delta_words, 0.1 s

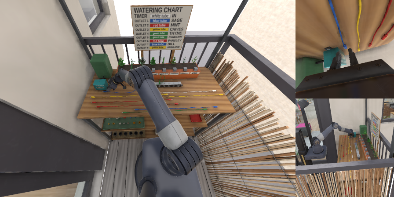R -342 646 574, -71 71 1, -1 0 -100, 26. Base. Camera 697, 0 81 58, 100 0 0

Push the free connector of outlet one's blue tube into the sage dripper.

R left 1 down 3 cw 1 B500500500
